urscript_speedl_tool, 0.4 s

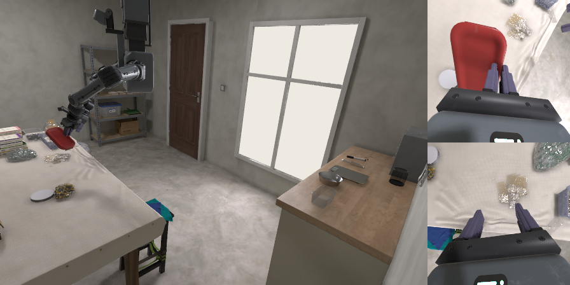R -990 593 1676, -30 82 -48, -85 0 53, 70. L -869 518 1383, -50 84 22, 40 0 92, 11. Base. Camera 814, 3 34 94, 100 -8 0

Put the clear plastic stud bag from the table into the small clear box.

speedl(in_tool([-0.123, 0.102, 0.142, -0.28, 0.00, 0.41]), a=5) # right
rq_move(66) # right
speedl(in_tool([0.000, 0.000, 0.000, 0.00, 0.00, 0.00]), a=5) # left
rq_move(254) # left
set_base([0.000, 0.000, 0.000])
